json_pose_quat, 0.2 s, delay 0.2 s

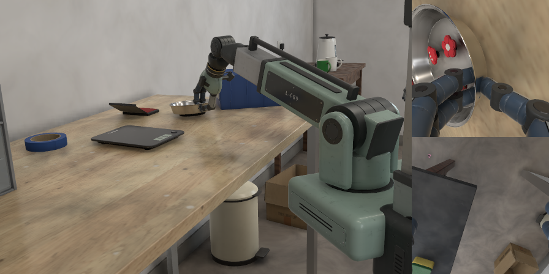R 409 -337 931, 8 -4 -100, 42 91 0, 126, tips 0 -75 146, 12 74 147, -12 74 147. L 666 340 920, 56 13 -82, -80 -20 -57, 0, tips 0 7 144, 12 -7 147, -12 -7 146. Camera -823 786 1238, 92 -28 -26, -30 -95 -5
{"right": {"position": [0.409, -0.337, 0.931], "rotation": [0.043, 0.214, 0.976, -0.010], "gripper": 0.126, "thumb": [0.000, -0.075, 0.146], "index": [0.012, 0.074, 0.147], "middle": [-0.012, 0.074, 0.147]}, "left": {"position": [0.666, 0.340, 0.920], "rotation": [0.235, -0.751, 0.588, -0.186], "gripper": 0.000, "thumb": [0.000, 0.007, 0.144], "index": [0.012, -0.007, 0.147], "middle": [-0.012, -0.007, 0.146]}}

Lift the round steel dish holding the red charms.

{"left": {"position": [0.667, 0.332, 1.005], "rotation": [0.288, -0.721, 0.585, -0.235], "thumb": [0.000, -0.022, 0.125], "index": [0.012, 0.021, 0.129], "middle": [-0.012, 0.019, 0.131]}}
